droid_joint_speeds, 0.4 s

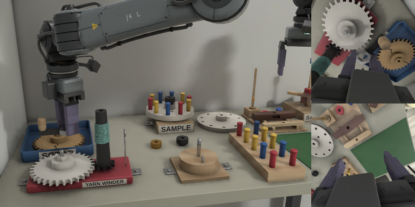R joints 7 -6 -37 85 -4 -94 41, 391 28 184, 0 0 -100, 0 -100 0, 94. L joints -6 -3 84 85 -37 -80 93, 78 594 98, 0 0 -100, 64 77 0, 33. Torso joints 706. Base. Camera -595 263 388, 94 17 -31, 18 -98 0

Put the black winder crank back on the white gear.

[0.00, 0.00, 0.00, 0.00, 0.00, 0.00, 0.00, 0.00, -0.04, -0.10, 0.34, 0.03, -0.16, 0.06, -0.19, 0.75, 0.000, 0.000, 0.000, 0.000]
